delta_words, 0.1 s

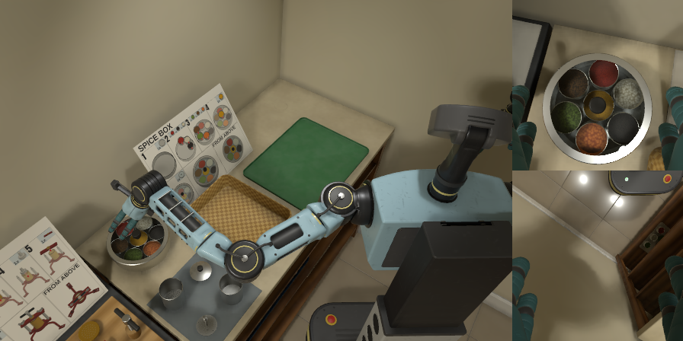R 733 906 893, 0 100 0, -100 0 -1, 112, tips 19 -66 131, 19 66 131, -19 66 131, -19 -66 131. L -372 983 704, -45 87 22, 42 0 91, 112, tips 19 66 131, 19 -66 131, -19 -66 131, -19 66 131. Base. Camera 1986, 0 74 67, 100 0 0

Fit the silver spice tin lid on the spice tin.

done
